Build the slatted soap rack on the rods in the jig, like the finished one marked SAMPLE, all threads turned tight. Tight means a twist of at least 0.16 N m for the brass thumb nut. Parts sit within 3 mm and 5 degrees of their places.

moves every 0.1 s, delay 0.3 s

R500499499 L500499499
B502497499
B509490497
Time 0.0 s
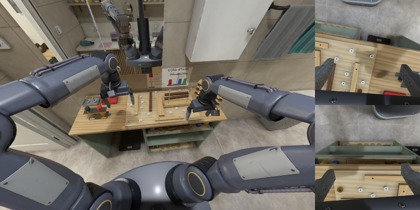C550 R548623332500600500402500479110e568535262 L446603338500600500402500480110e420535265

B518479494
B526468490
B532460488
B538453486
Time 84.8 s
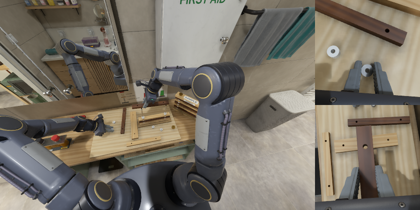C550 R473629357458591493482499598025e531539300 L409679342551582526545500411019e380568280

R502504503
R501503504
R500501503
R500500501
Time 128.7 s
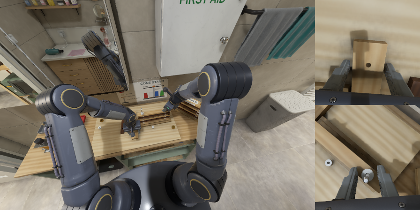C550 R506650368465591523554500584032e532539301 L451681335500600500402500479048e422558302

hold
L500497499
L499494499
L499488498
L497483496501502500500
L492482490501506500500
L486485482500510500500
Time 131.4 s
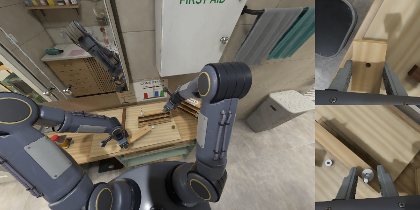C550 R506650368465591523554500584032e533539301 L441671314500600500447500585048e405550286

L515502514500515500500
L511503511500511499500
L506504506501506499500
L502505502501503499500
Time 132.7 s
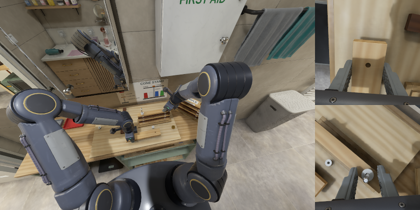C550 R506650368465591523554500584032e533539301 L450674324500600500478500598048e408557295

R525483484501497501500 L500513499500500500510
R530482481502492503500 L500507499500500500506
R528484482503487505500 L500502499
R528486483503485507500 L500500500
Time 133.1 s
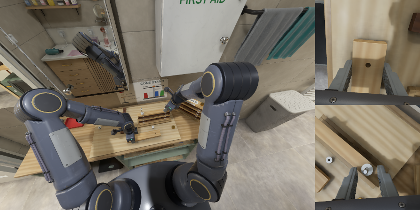C550 R509648366464590523554500584032e536538298 L451679324500600500478500598048e409559298

R527487483503485507500
R527488483503484507500 L500496499
R526489484502484507500 L499490499
R526488484501485507500 L496482503500499500500
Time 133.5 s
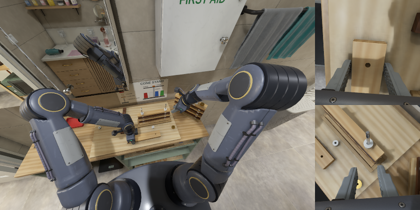C550 R521641359455587520540500591032e549535291 L450681324500600500478500598054e409560300

R526488484501486507500 L493478507500496500500
R525489485501487506500 L490480509500489500500
R522491487500490505500 L488486509500483500486e492496491
R515493491500494503500 L489491510500480500500
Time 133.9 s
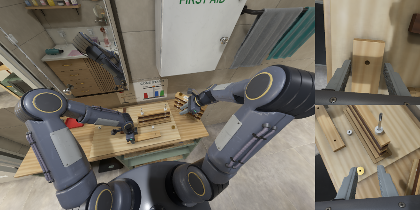C550 R533636352441580510517500599032e558536288 L449676325500600500477500597054e407557295

R508496494 L489493510500479500500
R503498497 L489494509500480500500
L490495509500480500500
L490495509500480500500
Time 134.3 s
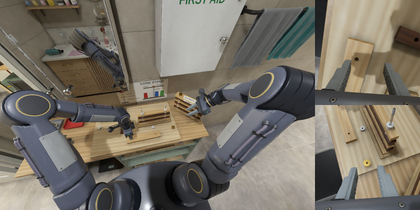C550 R541633347436576503505500600032e560537289 L445671329500600500455500589054e405556292

L490495509500479500500
L490495509501480500500
L490495510501480500500
L490495510500480500500
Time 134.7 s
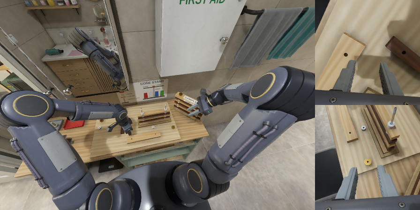C550 R542633347436577503505500600032e560537289 L441669333500600500431500573040e405555291

L490494510500479500500
L490495510500479500500
L490495510500480500500
L490495510500480500500
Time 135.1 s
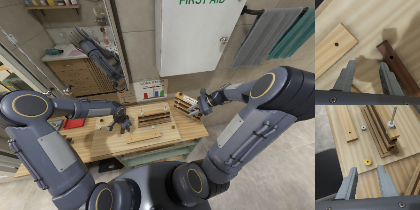C550 R542633347436577503505500600032e560537289 L437667338500600500413500549040e406554291

L491495509500480500500
L491495510500480500500
L490495511500480500500
L489496513500481500500
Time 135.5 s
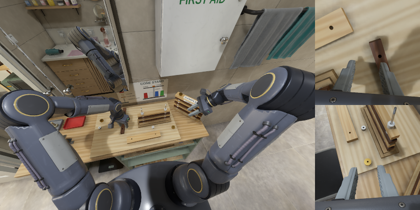C550 R542633347436577503505500600032e560537289 L433665342500600500402500522040e406553291

L488498513500484501500
L491502510500490500500
L494505506
L496506503501499500500
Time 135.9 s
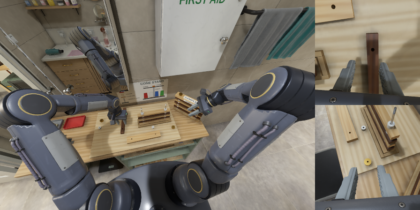C550 R542633347436577503505500600032e560537289 L428664347500600500400500494040e407554292

L499504501
hold
L500500499500500500500
hold
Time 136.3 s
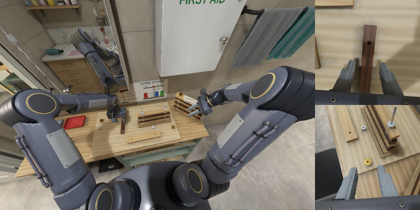C550 R542633347436577503505500600032e560537289 L426666350500600500401500488040e407556294

hold
L500504501
L500511503
L499521505e498516514
L498527505e498519516
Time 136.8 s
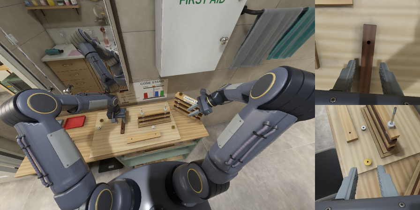C550 R542633347436577503505500600032e560537289 L426666350500600500401500488040e407556294

L499528504e499518516
L500522502e501514513
L500515500e501510509
L500508499e500506504
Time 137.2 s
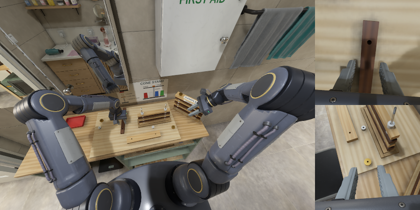C550 R542632347436577503505500600032e560536288 L426676353500600500401500488040e407563300

hold
L500500499
L499499499500499500477
hold
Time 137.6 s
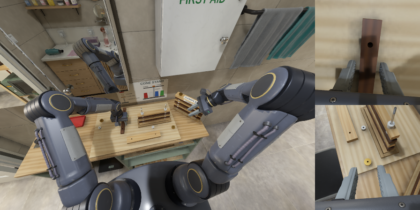C550 R542632347436577503505500600032e560536288 L426681353500600500401500488040e407565302

L500500499500500500500
hold
hold
hold
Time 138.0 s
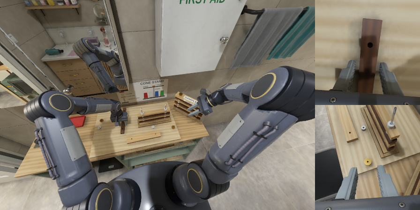C550 R542632347436577503505500600032e560536288 L426681353500600500401500487040e407565302

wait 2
L500496499
L500493499
L502485498500499500500
L504478497500496500500
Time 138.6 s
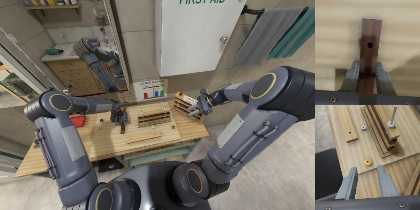C550 R542632347436577503505500600032e560536288 L426681353500600500401500487025e407565302

L511473494500492500500
L518472492500487500500
L522472490500484500500
L525472490500482500500
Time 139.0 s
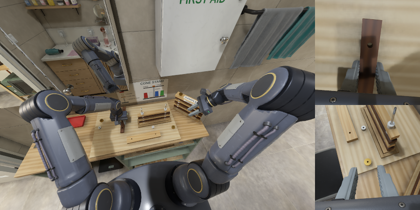C550 R542632347436577503505500600032e560536288 L427676352500600500401500485025e407562300

L526473490500481500500
L526475490500481500500
L525476491500481500500
L526476491500481500500
